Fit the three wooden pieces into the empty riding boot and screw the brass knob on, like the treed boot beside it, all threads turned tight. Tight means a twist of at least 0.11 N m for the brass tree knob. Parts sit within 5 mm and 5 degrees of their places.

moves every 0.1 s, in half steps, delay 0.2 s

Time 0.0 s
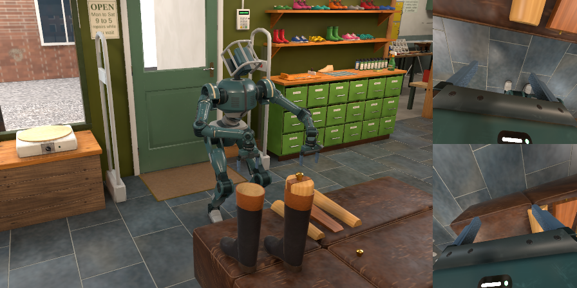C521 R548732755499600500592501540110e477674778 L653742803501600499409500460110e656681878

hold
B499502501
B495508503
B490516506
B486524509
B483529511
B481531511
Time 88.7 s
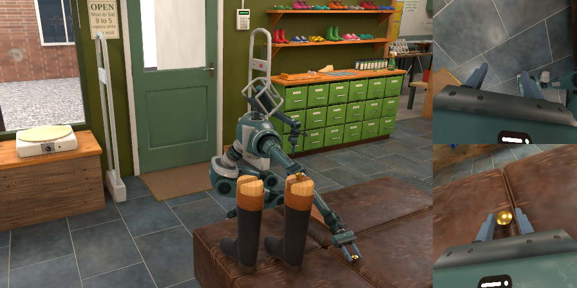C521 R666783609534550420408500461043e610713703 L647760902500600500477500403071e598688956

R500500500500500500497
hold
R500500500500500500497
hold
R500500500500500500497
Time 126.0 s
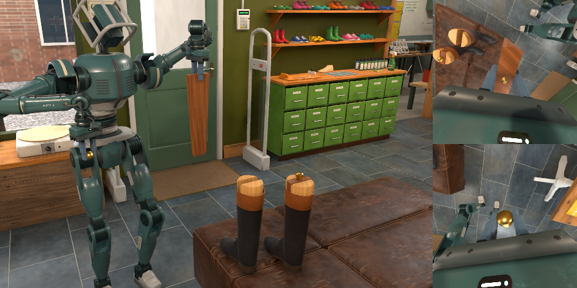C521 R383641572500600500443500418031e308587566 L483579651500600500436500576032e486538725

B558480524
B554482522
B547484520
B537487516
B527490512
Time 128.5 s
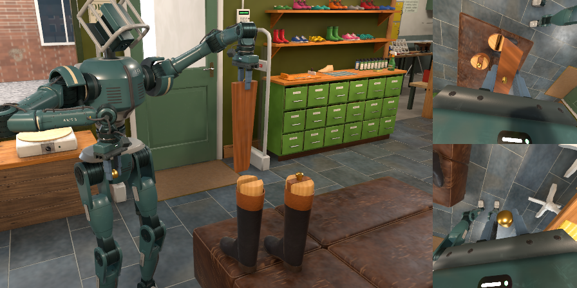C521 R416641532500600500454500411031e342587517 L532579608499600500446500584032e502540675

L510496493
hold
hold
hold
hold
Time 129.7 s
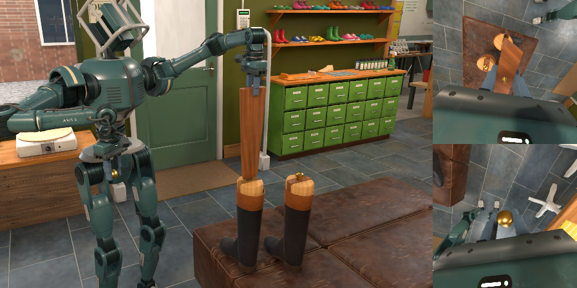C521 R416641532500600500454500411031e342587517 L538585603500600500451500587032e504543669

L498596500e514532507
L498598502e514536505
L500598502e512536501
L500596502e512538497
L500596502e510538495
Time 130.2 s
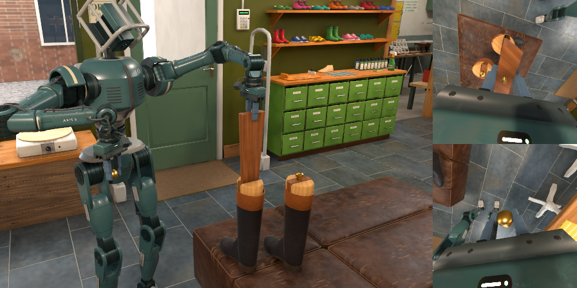C521 R416641532500600500454500411031e342587517 L538611603500600500451500587032e508552671

L498598500e509538488
L498596500e509544486
L498586500e507540486
L500572502e505534488
L500548502e503522490
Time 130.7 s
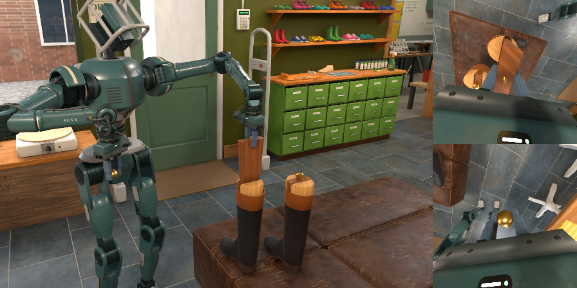C521 R416641532500600500454500411031e342587517 L538639603500600500451500587032e511563669

L498528500e500512492
L498510500
hold
hold
hold
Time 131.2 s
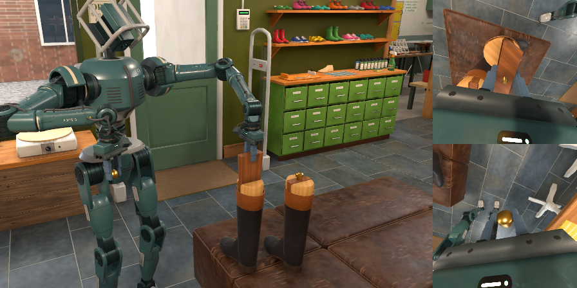C521 R416641532500600500454500411031e342587517 L538653603500600500451500587032e512569667

hold
L500502500
L500512502500500500500
L502528502
L502538502500500502500
L502550502
L500556502
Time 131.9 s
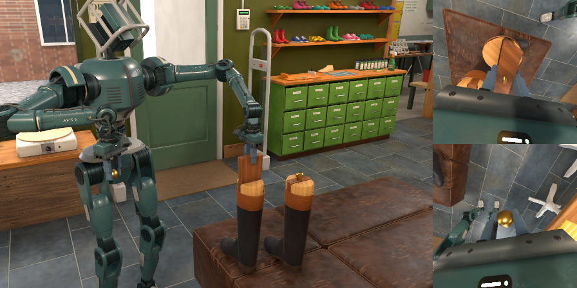C521 R416641532500600500454500411031e342587517 L538656603500600500451500587032e512571667

Re498500500 L500556502500500500500e500542494
L500550502e498538494
L500542502e499530490
L500532502e499522490
L500520502e498512496
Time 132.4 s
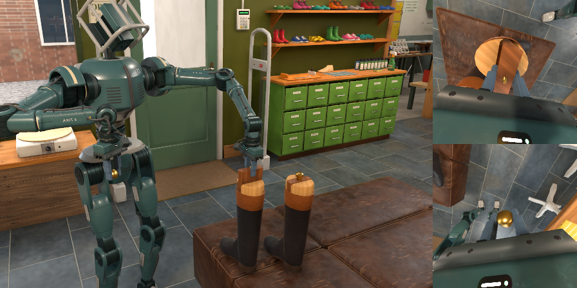C521 R416641532500600500454500411031e342587517 L539671603499600499452500588032e512581664

L500510502e500506496
Le500502498
L498498500500500500500
hold
L500496500
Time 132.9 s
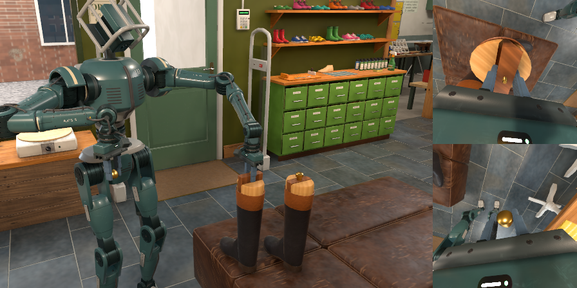C521 R416641532500600500454500411031e342587517 L539676604499600499451500587032e512585663

L500498500500500502514
hold
hold
hold
L500500500
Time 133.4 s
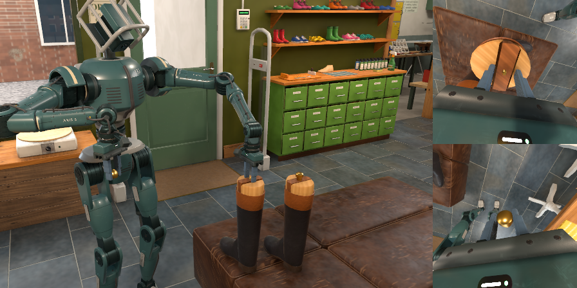C521 R416641532500600500454500411031e342587517 L539676604498600499451500587046e511585663

L500490500
L500474500500500500504
L498452504500496500500
Re498500500 L492436506500490500507e505456522
L477430513500474500500e504448530
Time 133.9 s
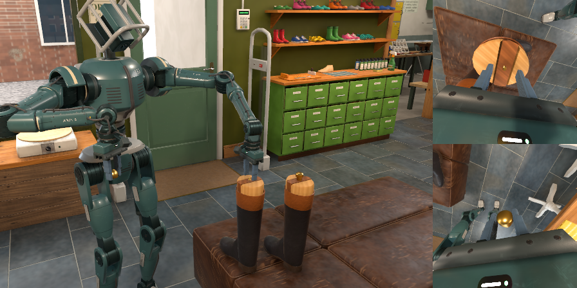C521 R416641532500600500454500411031e342587517 L539672604498600499451500587050e512583664

L463434520502456498507e502448540
L448444531502438500500e499454552
L434456536502422500506e498474562
L428462540502414500500
L426462540502412500500
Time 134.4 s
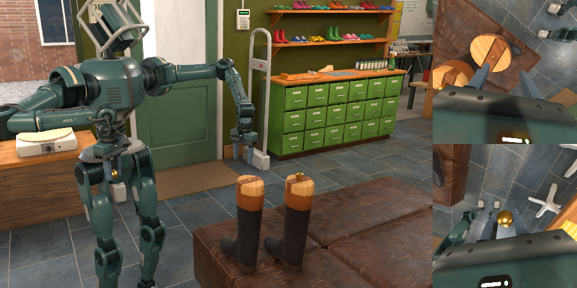C521 R416641532500600500454500411031e342587517 L529655609499600499421500562068e512570674

L424462540502412500500
L426464540502414500500
L432468536502420502500e490482537
L442474531502432502500
L459480522502452502500
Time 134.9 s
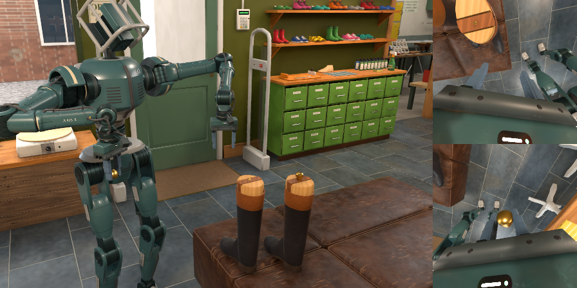C521 R416641532500600500454500411031e342587517 L509645620501600499401500485069e511566690

L475488515502470502500
L490494507500484500500
hold
hold
hold
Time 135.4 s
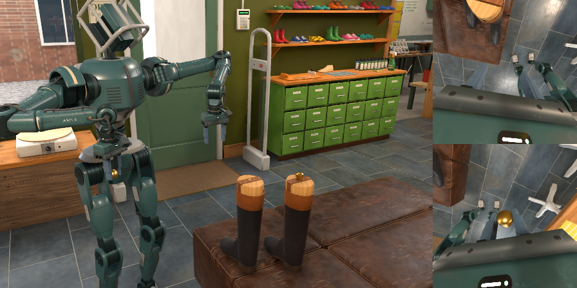C521 R416641532500600500454500411031e342587517 L501641624500600499411500454069e509563695

B500500503
B501500511
B503501523
L500502500 B504501536
B505501547
B507501556
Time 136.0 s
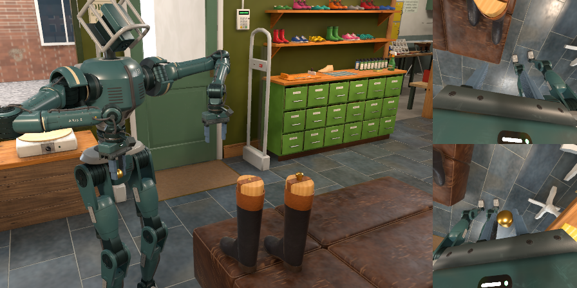C521 R422641533501600500458500409031e347587515 L502641629500600500414500450069e508563699

B508501564
B508501570
B508502574
B509502576
B509502576
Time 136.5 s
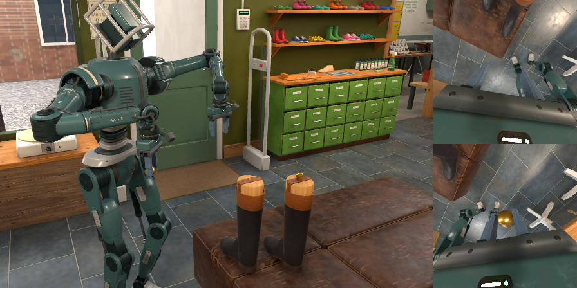C521 R450641542500600500481500402031e379587507 L506641654500600499428500431069e496564722

B509501573
B508501569
B507501563
B506501555
B505501545
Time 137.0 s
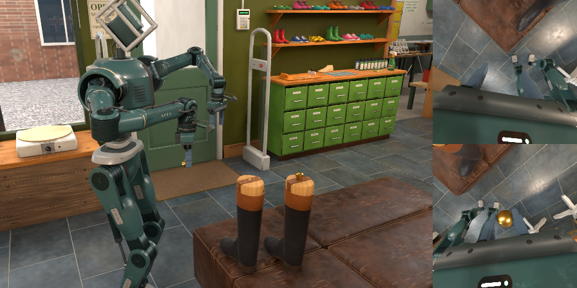C521 R479641561500600500508500400031e422587508 L502641684500600499450500414069e474564747

B504501534
B503501522
B502500510
hold
hold
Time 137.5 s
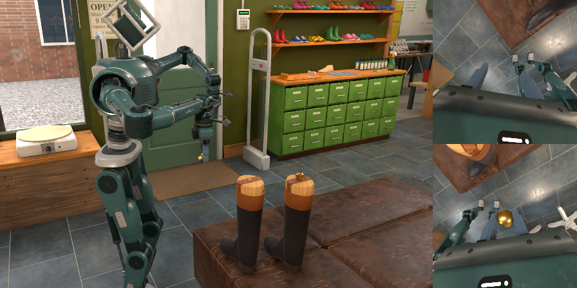C521 R492641574500600500522500402031e445587514 L498641698500600499462500408069e458564758

hold
hold
R506504506502500492500
R513512513503500482500
R523520525506498468500
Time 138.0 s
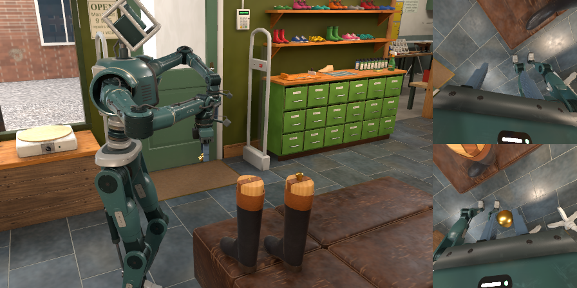C521 R492641573501600500522500402031e445587514 L498641698500600499462500408069e458564758

R532526538510498457500
R541532546513498445500
R547534551516498437500
R545532553516498437500
R541528550516498439500
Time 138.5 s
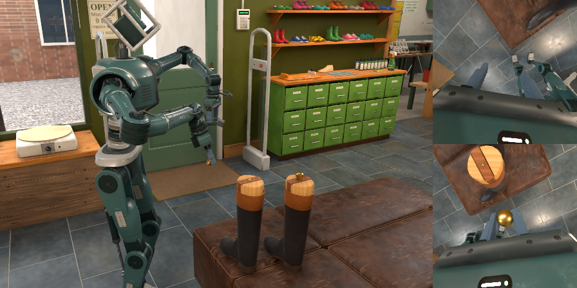C521 R500649582539592508523499403031e442591513 L498641698500600500462500408069e458564758

R537526548515496443500
R534522544515496447500
R524518533510498459500
R515512523508498472500
R509504513505500484500
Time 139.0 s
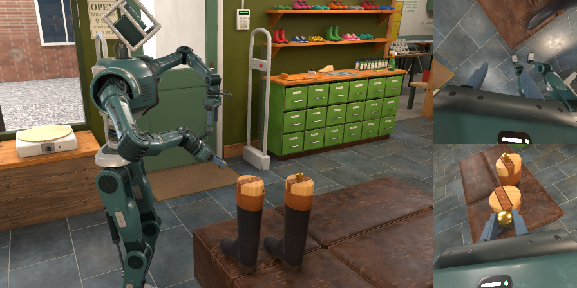C521 R511656595579559520525500403031e439606516 L498641698500600500462500408069e458564758

R504500504
R500500502500500498500
R500500500
hold
hold
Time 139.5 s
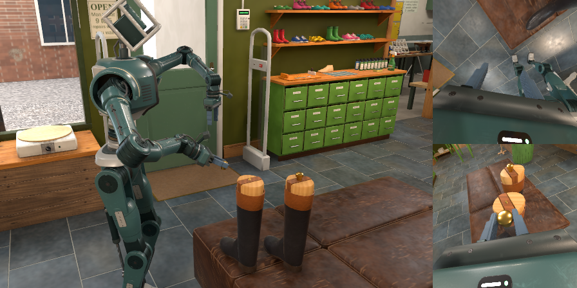C521 R512657597584550522525500403031e438611518 L498641698500600500462500408069e458564758

R504504500
R508508502
R512516505
R518522505
R524530505
R528532506
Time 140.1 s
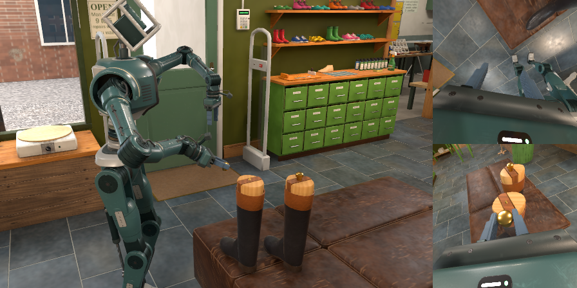C521 R514659598584550522525500403031e439612519 L498641698500600500462500408069e458564758

R526530505
R522526503
R514518503
R508512502
hold
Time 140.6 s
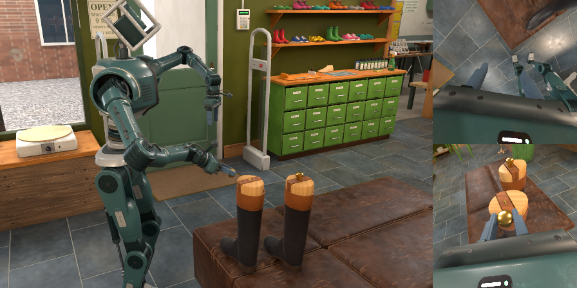C521 R521667599584550522525500403031e442617523 L498641698500600500462500408069e458564758

R502500500
hold
hold
hold
R504500502
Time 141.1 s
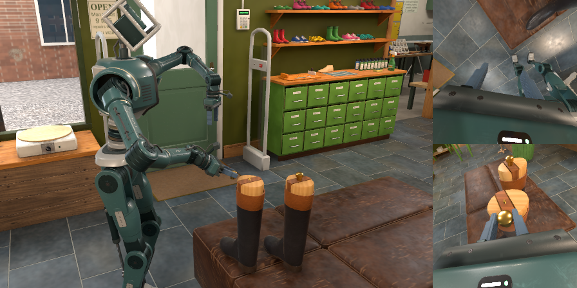C521 R522669599584550522525500403031e443618524 L498641698500600500462500408069e458564758

R510500503
R518498505
R526498505
R532500508
R537500510
R539500510
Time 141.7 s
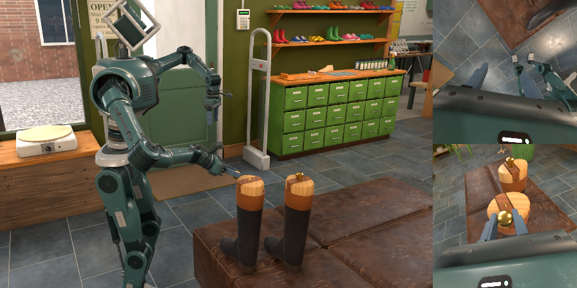C521 R526669600584550522525500403031e445618526 L498641698500600500462500408069e458564758

R537498510
R534498508
R528500508500500502500
R520500505
R512498503500500500500
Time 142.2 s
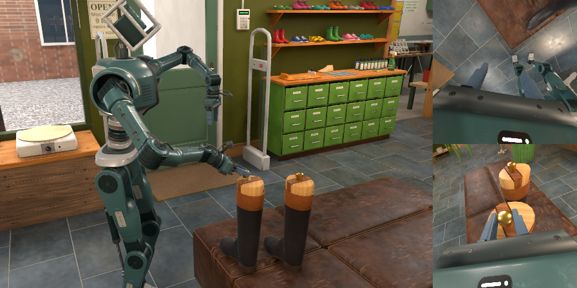C521 R536669603584550522525500403031e451618531 L498641698500600500462500408069e458564758

R506498500
R502498500
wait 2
R500502500
R502502502
R504504502500500498500
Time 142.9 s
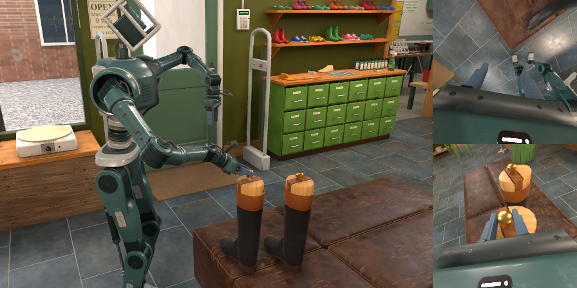C521 R539669604584550522525500403031e453618532 L498641698500600500462500408069e458564758

R504504502
R502506502
R502506502
R502506500
R502506500
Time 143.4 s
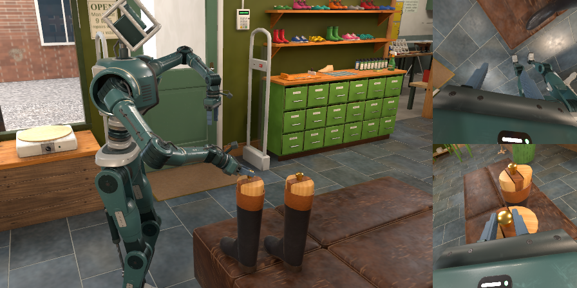C521 R540670604584550522525500403031e454619533 L498641698500600500462500408069e458564758

R502508500
R500506500
R500506500
R500500500
hold
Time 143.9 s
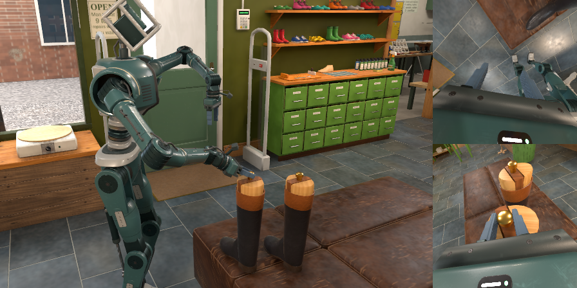C521 R540672604584550522525500403031e454620534 L498641698500600500462500408069e458564758

hold
hold
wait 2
R500500500500500500517
hold
hold
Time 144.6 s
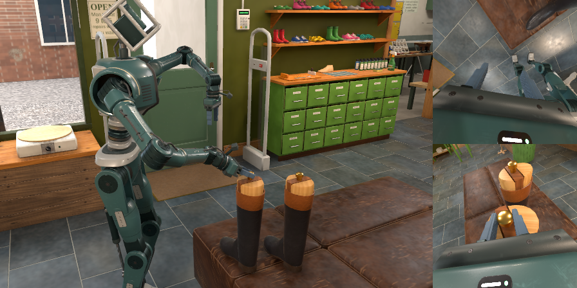C521 R540672604584549522525500403031e453620534 L498641698500600500462500408069e458564758

hold
hold
R500500500500500504500
R500500500497500510500
R500502500495500520500
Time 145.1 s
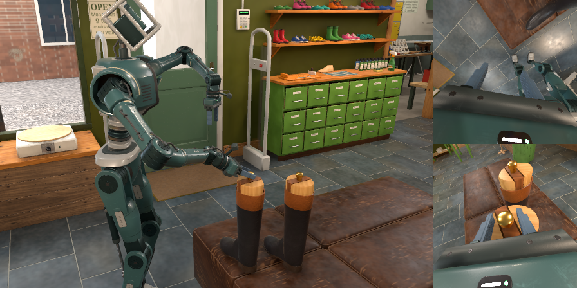C521 R540672604584550522525500403048e453620534 L498641698500600500462500408069e458564758

R498504500492500532500
R498504500490500543500
R496506500487502551500
R496504500487502553500
R494504500487500555500
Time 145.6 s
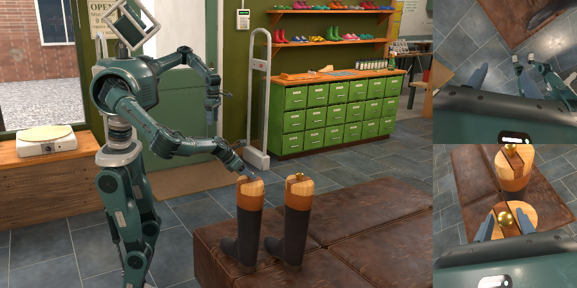C521 R540673604567572517525500403048e461611535 L498641698500600500462500408069e458564758

R494504500487500555500
R492502500487502555500
R492500502489502551500
R494500502489500545500
R496500500492500536500
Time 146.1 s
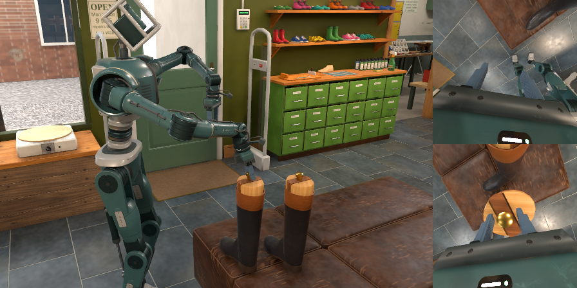C521 R539673604523597506523500403048e474600547 L498641698500600500462500408069e458564758

R496500502495500524500
R496500500497500512500
hold
hold
hold
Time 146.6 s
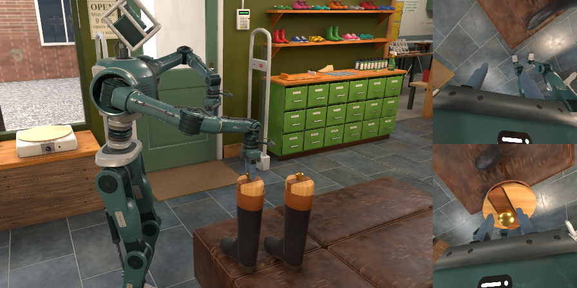C521 R538673604500600501524501403048e480599560 L498641698500600500462500408069e458564758

hold
R498502498500500500493
R498502498500500500478
R498502498
hold
R500500500500500500492
R500500500500508500500
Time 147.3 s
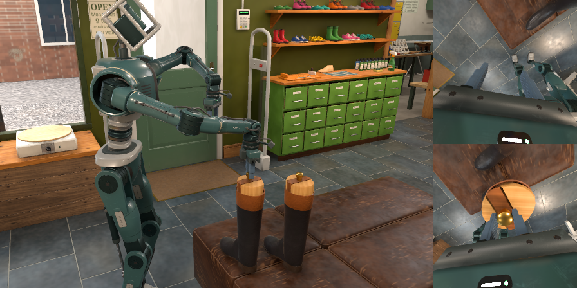C521 R538673603500600500523501403031e480599559 L498641698500600500462500408069e458564758

R500500500500546500500
R500500500500588500500
R500500500500606502500
R500500500500610502500
R500500500500610502500e498500500
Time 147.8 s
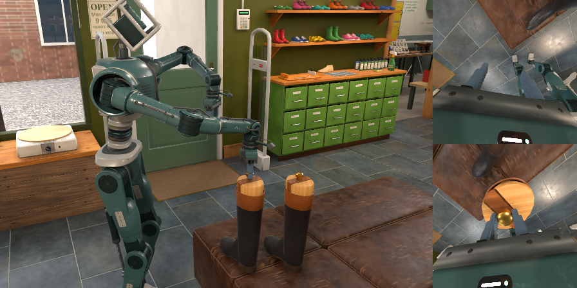C521 R538674603500600500490500401031e480600559 L498641698500600500462500408069e458564758

R500500502500610500500
R500500502500610500500
R500500502502610502500
R500500500502610502500
R500500500502612500500e498504498
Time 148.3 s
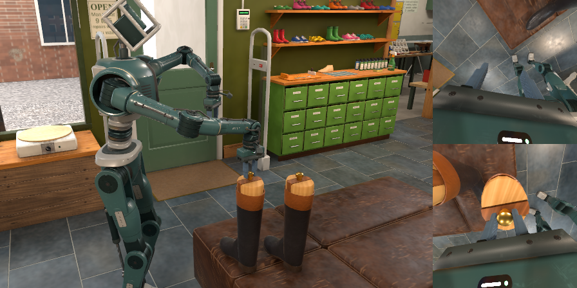C521 R538674603500600500409500458031e479602559 L498641698500600500462500408069e458564758

R500500500500612500500
R500500500500610502500
R500500500502610502500
R498500500502610500500e500504498
R498500500502610500500
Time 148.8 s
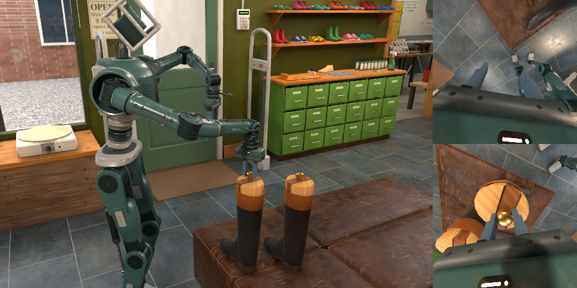C521 R538674603500600500418500557031e478604560 L498641698500600500462500408069e458563758

R500500502502610502500
R502500502502610502500
R500500502502610500500
R500500500502610500500e496506498
R500500500502610500500
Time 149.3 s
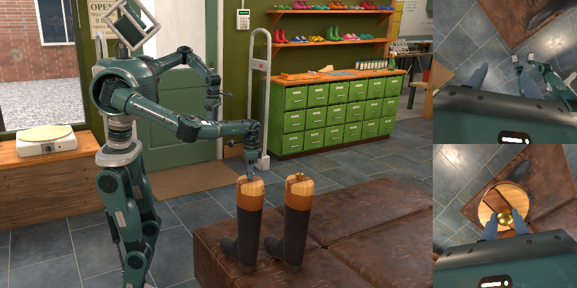C521 R538674603500600499508501600031e478606560 L498641698500600500462500408069e458564758

R500500502502610500500
R500500502502610500500
R502500500502610500500e496508500
R502500500502612500500
R500500500500612500500
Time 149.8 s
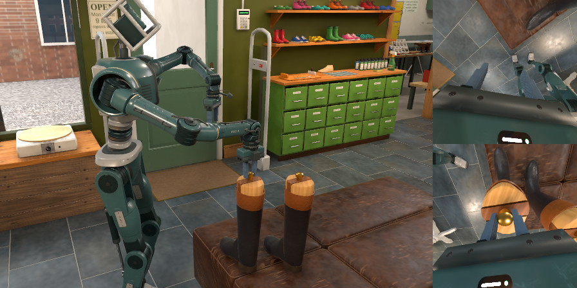C521 R537674603499600500590501544031e477609561 L498641698500600500462500408069e458563758

R500500500500602500500
R500500500500564498500
hold
hold
R500500500500500500500
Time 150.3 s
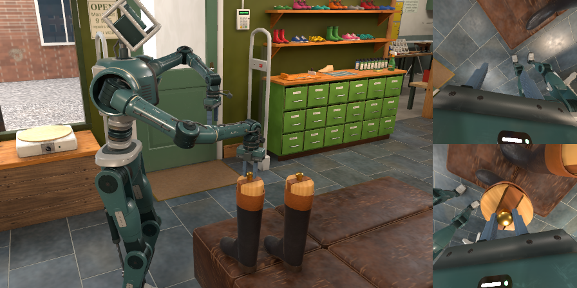C521 R537674603499600500590501457031e476612562 L498641698500600500462500408069e458564758

hold
hold
R500500500500496500510e500494496
R500500500500488500509e502492496
R500500498500454500500
R500500500500416500500
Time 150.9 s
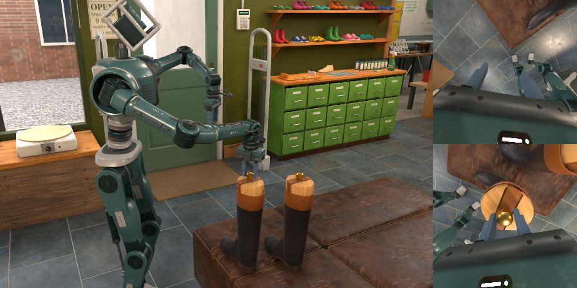C521 R537674603500600500591500458040e476611561 L498641698500600500462500408069e458564758

R500500500500398498500
R500500500500392498500
R500500500500390500500e506484496
R500500500500390500500
R500500500500392500500
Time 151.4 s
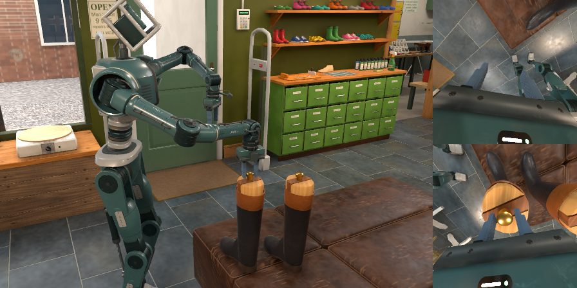C521 R537674603500600500592500538040e476610560 L498641698500600500462500408069e458564758

R500500500500392500500
R500500500500390500500
R500500500500390500500e504486498
R500500500500390500500
R500500500500390498500
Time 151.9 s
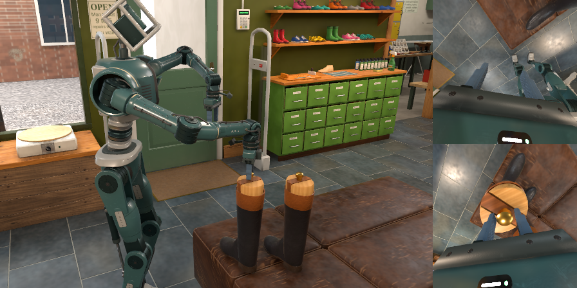C521 R537674603500600500514500599040e477607560 L498641698500600500462500408069e458564758

R500500500500390498500
R500500500500392500500
R500500500500392500500e506488500
R500500500500390500500
R500498500500390498500
